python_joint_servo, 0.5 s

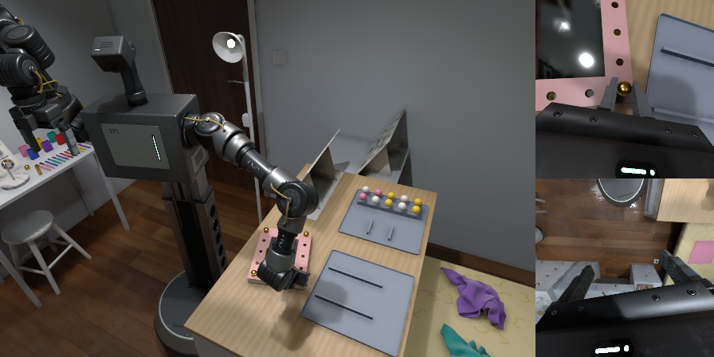R joints 163 4 -121 98 -52 69 -172, 384 -51 672, 0 0 -100, 0 100 0, 110. L joints 68 59 -127 86 -73 2 104, 204 566 60, -63 16 -76, 26 97 0, 23. Torso joints 846. Base. Camera 1014 683 1100, -78 -20 -59, -21 98 -6
right.servo_j([2.851, 0.075, -2.105, 1.713, -0.914, 1.205, -3.009])
right.gripper.move(0.110)
left.servo_j([1.189, 1.030, -2.211, 1.506, -1.277, 0.031, 1.823])
left.gripper.move(0.023)
torso.move(0.846)
base.move(0.000, 0.000, 0.000)

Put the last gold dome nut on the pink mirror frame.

right.servo_j([2.850, 0.075, -2.106, 1.712, -0.914, 1.205, -3.010])
left.servo_j([1.164, 1.011, -2.209, 1.473, -1.256, 0.034, 1.815])
left.gripper.move(0.012)
